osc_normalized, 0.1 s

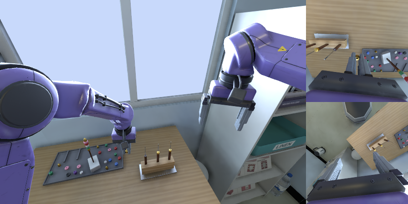R 478 -100 449, 0 0 -100, 0 100 0, 94. L 492 237 200, 0 0 -100, -30 95 0, 12. Base. Camera 138 22 698, 83 21 -51, 24 -97 0

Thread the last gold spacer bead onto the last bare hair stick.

[0.000, 0.000, 0.000, 0.000, 0.000, 0.000, -1.00, 0.051, -0.102, 0.061, 0.000, 0.000, 0.000, 0.99, 0.000, 0.000, 0.000]
